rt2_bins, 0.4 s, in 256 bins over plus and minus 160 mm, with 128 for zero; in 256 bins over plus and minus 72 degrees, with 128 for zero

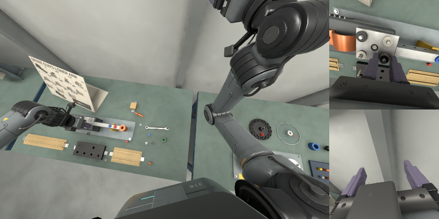R 538 -240 668, 99 0 -14, 0 -100 0, 94. L 429 441 145, 0 -1 -100, -35 -94 1, 29. Base. Camera 211 -11 822, 30 -7 -95, -21 -98 0

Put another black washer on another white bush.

0 128 128 128 128 128 128 0 112 96 151 128 128 139 166 128 128 128
